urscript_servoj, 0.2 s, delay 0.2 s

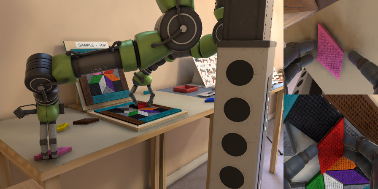R joints 9 -21 103 32 -54 125, 366 -218 34, -1 0 -100, -83 -55 1, 37, tips 0 -28 145, 12 26 147, -12 26 146. L joints 38 -17 96 41 -76 90, 336 330 15, 0 0 -100, 73 -69 0, 52, tips 0 35 145, 12 -34 147, -12 -34 147. Torso joints 816. Base. Camera -226 751 303, 51 -84 -20, -85 -52 0
servoj([0.1546, -0.3752, 1.7944, 0.5568, -0.9498, 2.1832]) # right
rq_move(181) # right
set_thumb([0.000, -0.028, 0.145]) # right
set_index([0.012, 0.026, 0.147]) # right
set_middle([-0.012, 0.026, 0.146]) # right
servoj([0.6577, -0.2912, 1.6727, 0.7143, -1.3248, 1.5649]) # left
rq_move(150) # left
set_thumb([0.000, 0.035, 0.145]) # left
set_index([0.012, -0.034, 0.147]) # left
set_middle([-0.012, -0.034, 0.147]) # left
set_torso([0.816])
set_base([0.000, 0.000, 0.0000])

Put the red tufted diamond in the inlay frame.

servoj([0.1560, -0.3754, 1.7915, 0.5610, -0.9476, 2.1786]) # right
rq_move(185) # right
set_index([0.012, 0.027, 0.147]) # right
servoj([0.6549, -0.2899, 1.6732, 0.7138, -1.3241, 1.5681]) # left
rq_move(170) # left
set_thumb([0.000, 0.030, 0.145]) # left
set_index([0.012, -0.029, 0.147]) # left
set_middle([-0.012, -0.029, 0.147]) # left
